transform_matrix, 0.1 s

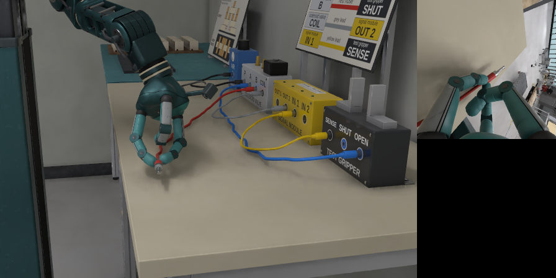R 169 -244 859, -11 -66 -75, -79 -39 47, 12, tips 0 -6 147, -19 -11 99, -13 8 152. Base. Camera 65 -1067 1145, 21 93 -29, 98 -22 1
matrix: 0.596 -0.795 -0.115 0.169 -0.646 -0.389 -0.657 -0.244 0.478 0.466 -0.745 0.859; gripper: 0.012; thumb: 0.000 -0.006 0.147; index: -0.019 -0.011 0.099; middle: -0.013 0.008 0.152
base: 0.000 0.000 0.000

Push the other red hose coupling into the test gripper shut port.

matrix: 0.681 -0.732 -0.030 0.181 -0.556 -0.490 -0.672 -0.244 0.477 0.474 -0.740 0.880; gripper: 0.000; thumb: 0.000 0.002 0.142; index: -0.018 -0.011 0.099; middle: -0.005 0.004 0.148
